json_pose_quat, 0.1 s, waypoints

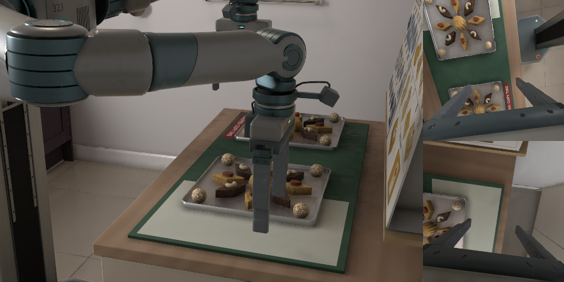R 651 -276 94, 0 0 -100, -1 -100 0, 128. L 473 204 169, 0 0 -100, -100 1 0, 128. Base. Camera 815 -1119 518, -29 90 -34, 95 31 0
{"right": {"position": [0.651, -0.276, 0.094], "rotation": [0.001, -1.000, 0.003, -0.001], "gripper": 0.128}, "left": {"position": [0.473, 0.204, 0.169], "rotation": [0.002, -0.704, 0.710, 0.001], "gripper": 0.128}, "base": [0.000, 0.000, 0.000]}

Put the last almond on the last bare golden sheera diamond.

{"done": true}
